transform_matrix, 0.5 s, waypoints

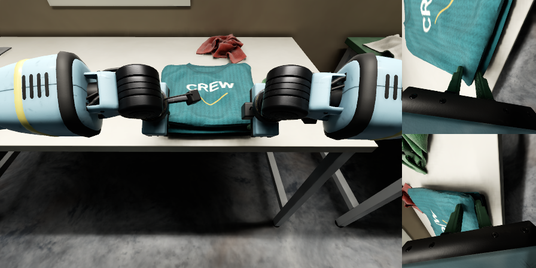R 593 -137 859, 57 0 -82, -82 1 -57, 27. L 595 96 860, 57 -1 -82, -82 1 -57, 26. Base. Head 0 48. Camera 221 0 1214, 67 0 -74, 0 -100 0
right matrix: -0.004 -0.821 0.571 0.593 -1.000 0.007 0.004 -0.137 -0.007 -0.571 -0.821 0.859; gripper: 0.027
left matrix: -0.018 -0.818 0.575 0.595 -1.000 0.014 -0.012 0.096 0.002 -0.575 -0.818 0.860; gripper: 0.026
base: 0.000 0.000 0.000
head: 0.000 0.837

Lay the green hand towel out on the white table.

right matrix: -0.004 -0.836 0.549 0.571 -1.000 0.007 0.004 -0.152 -0.007 -0.549 -0.836 0.893; gripper: 0.035
left matrix: -0.011 -0.835 0.550 0.573 -1.000 0.011 -0.004 0.107 -0.003 -0.550 -0.835 0.892; gripper: 0.032
